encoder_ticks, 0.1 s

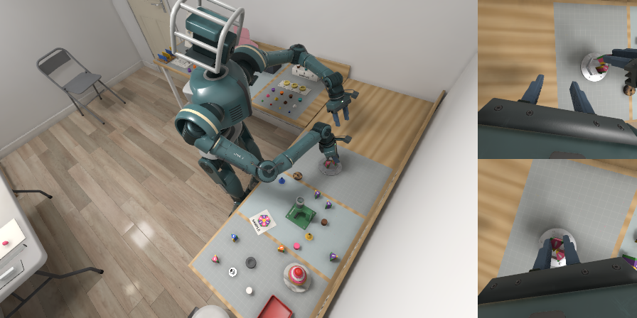R joints 57 -1 -70 72 -147 79 48, 543 84 91, 42 12 -90, 31 -95 2, 23. L joints 55 60 -61 107 -113 68 16, 513 262 160, 40 -20 -89, -46 -89 0, 52. Torso joints 446. Base. Camera 556 -643 1024, -38 47 -79, 88 46 -15
2698,2039,1246,2867,374,2947,2590,23,2678,2736,1360,3266,762,2817,2228,52,446,0,0,2048

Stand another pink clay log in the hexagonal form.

2693,2038,1243,2860,371,2938,2590,18,2678,2736,1360,3266,762,2817,2228,52,446,0,0,2048
